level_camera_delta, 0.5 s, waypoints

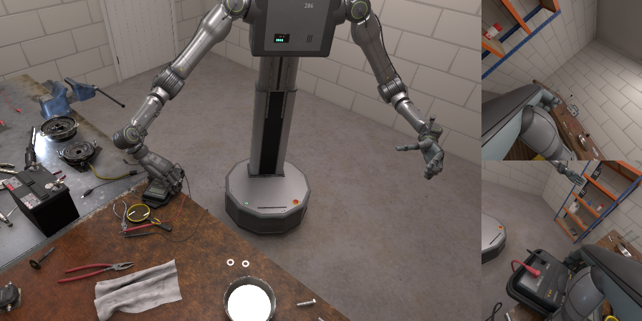R -267 945 913, 0 100 0, 97 0 -26, 104, tips 18 -8 147, 25 114 149, 5 115 149, -15 114 145, -32 112 128. L 665 762 899, -92 1 -40, -40 11 91, 114, tips 18 13 147, 25 -124 148, 5 -124 149, -15 -125 145, -33 -123 122. Camera 1843, 3 66 75, 100 -4 0

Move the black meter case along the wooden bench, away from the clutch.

R499500500500500500481t501541500i500482502m500493500r501496501l500502499 L500500500500500500500
